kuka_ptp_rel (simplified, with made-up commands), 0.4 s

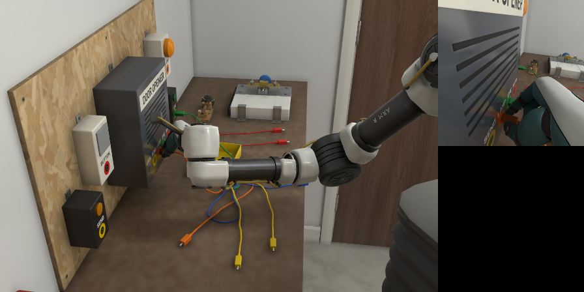R joints 16 31 82 -33 -89 120, 446 -604 127, 41 -49 -77, -49 -83 27, 0, tips 11 39 122, 15 61 127, 7 45 63, -11 43 56, -22 42 51. Torso joints 388. Base. Camera 656 392 700, -29 -82 -49, -94 35 -2

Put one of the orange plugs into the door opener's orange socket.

PTP_REL {A1 -2.68, A2 0.65, A3 4.13, A4 0.75, A5 -2.16, A6 0.24}
GRIP(4.2)
SET_thumb({thumb_x -6.2, thumb_y -26.2, thumb_z 9.2})
SET_index({index_x -6.6, index_y 37.8, index_z 14.9})
SET_base({forward 0.5, left -0.1, turn_left 0.12})
